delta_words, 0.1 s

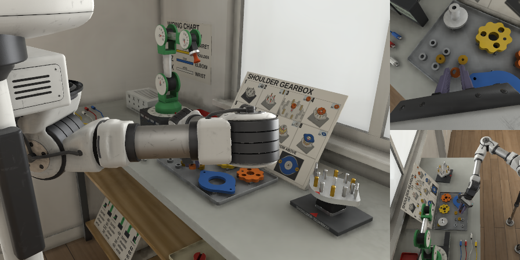R -7 500 1012, 10 81 58, 99 -1 -15, 23. Base. Camera 538, 0 36 93, 100 0 0

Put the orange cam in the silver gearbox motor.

R right 24 up 16 near 14 cw 7 close 12 B500500500
